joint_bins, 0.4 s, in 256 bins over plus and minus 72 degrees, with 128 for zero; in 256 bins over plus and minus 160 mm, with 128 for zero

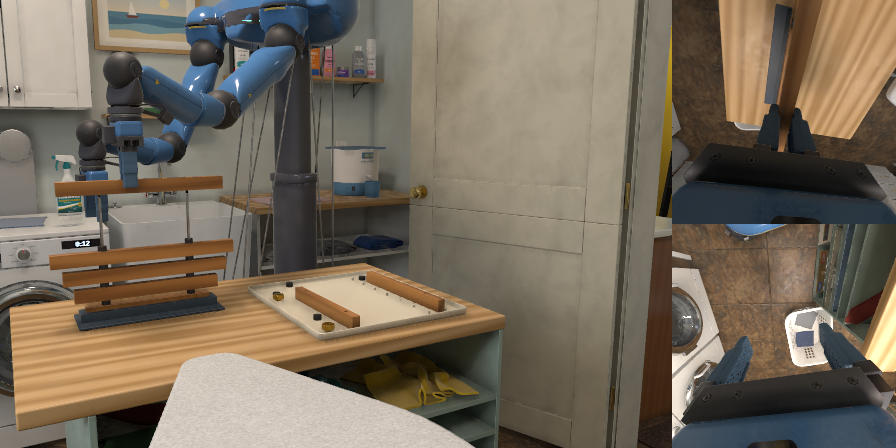R joints -22 28 77 0 -106 26, 562 -19 1002, 0 0 -100, 7 100 0, 94. L joints 21 52 57 0 -109 -34, 660 438 1131, 0 1 -100, 23 97 1, 17. Torso joints 815. Base. Camera 1192 1666 1245, -66 -73 -16, -74 67 0

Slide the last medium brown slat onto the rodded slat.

128 128 128 128 128 128 255 128 124 116 128 143 128 0 128 128 128 128
